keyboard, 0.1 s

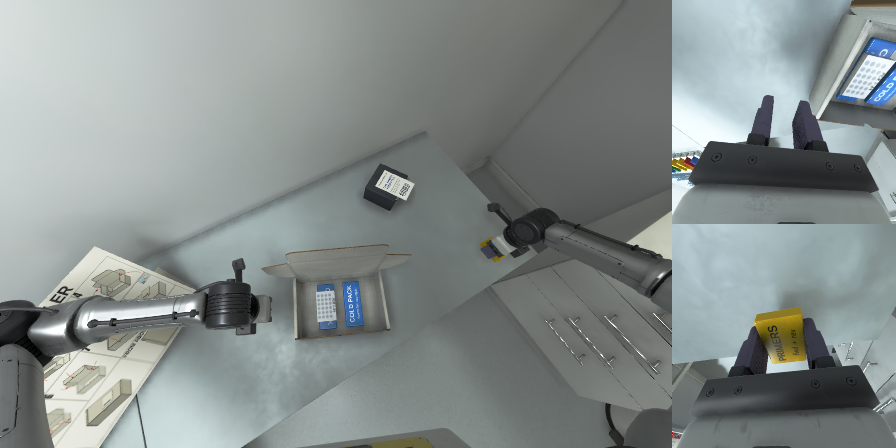R 491 728 241, 0 100 0, 87 0 49, 44. L -191 636 45, 0 100 0, 100 0 9, 27. Base. Head -6 66. Camera 789, 0 91 41, 100 0 0

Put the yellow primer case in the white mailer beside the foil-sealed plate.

R> a23 r4 s14 e2 x3
